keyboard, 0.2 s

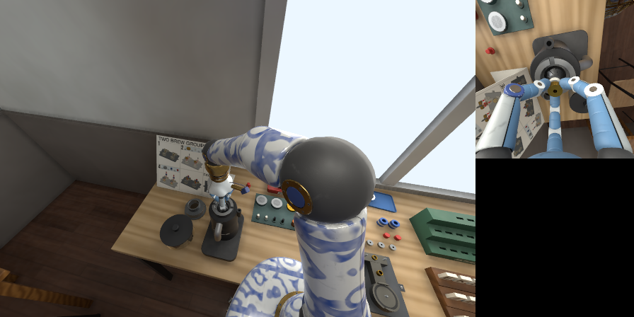R -58 586 351, 1 100 0, -79 1 -62, 18, tips 0 -16 146, 15 8 146, -15 9 146. Base. Camera 846, 0 71 70, 100 0 0

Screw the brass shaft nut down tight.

> e23 x15 thumb 0 1 -1 index -1 0 0 middle 1 0 -1
